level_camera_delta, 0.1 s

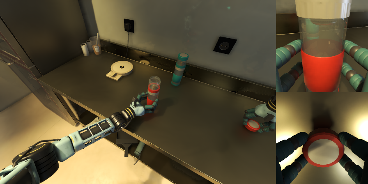R 572 552 309, 0 100 0, 77 0 -64, 39, tips 19 -26 129, 19 30 131, -19 32 131, -19 -28 131. L 74 515 441, 78 0 63, 63 0 -78, 50, tips 18 34 131, 19 -32 131, -19 -32 130, -19 34 130. Base. Camera 588, 0 72 69, 100 0 0

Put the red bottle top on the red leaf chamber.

R466446509500470500484t499526490i500457479m500456479r500542478 L500501500500500501485t500472493i502544479m502544478r502456480 B500500500
